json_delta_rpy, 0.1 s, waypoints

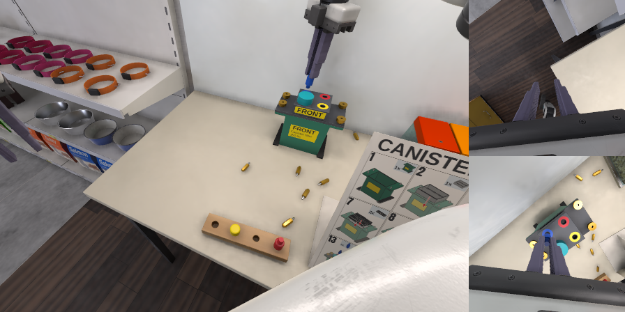R 574 -456 238, 0 -1 -100, -100 5 0, 11. L 587 273 198, 0 0 -100, 36 -93 0, 34. Base. Head -23 49. Camera 142 -30 510, 61 -26 -75, -39 -92 0

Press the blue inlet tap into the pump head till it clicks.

{"right": {"position": {"x": -1.2, "y": -0.6, "z": -14.2}, "rotation": {"roll": 0.1, "pitch": -0.2, "yaw": 0.7}, "grip": 0.00}, "left": {"position": {"x": -0.2, "y": -0.5, "z": -0.4}, "rotation": {"roll": 0.3, "pitch": 0.1, "yaw": 0.1}}, "base": {"forward": 0.1, "left": -0.1, "turn_left": 0.0}, "head": {"pan": 0.3, "tilt": 0.0}}
